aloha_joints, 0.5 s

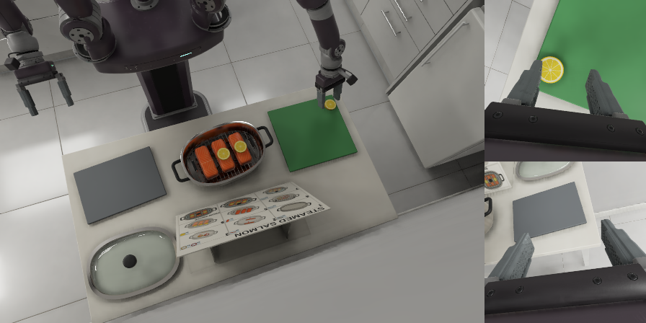R joints 100 -1 39 139 78 54 7, 211 -357 222, 80 0 -60, -4 -100 -4, 94. L joints 54 25 62 61 52 22 90, 388 529 63, 41 7 -91, 19 -98 1, 62. Torso joints 797. Base. Camera 818 -42 1128, -28 16 -95, 35 94 6
[0.939, 0.438, 1.080, 1.063, 0.902, 0.375, 1.579, 0.66, 1.738, -0.023, 0.677, 2.428, 1.364, 0.942, 0.130, 1.00, 0.797, 0.000, 0.000, 0.000]

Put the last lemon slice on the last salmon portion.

[0.974, 0.516, 1.041, 1.006, 0.872, 0.391, 1.580, 0.66, 1.738, -0.019, 0.672, 2.432, 1.367, 0.941, 0.125, 1.00, 0.797, 0.000, 0.000, 0.000]
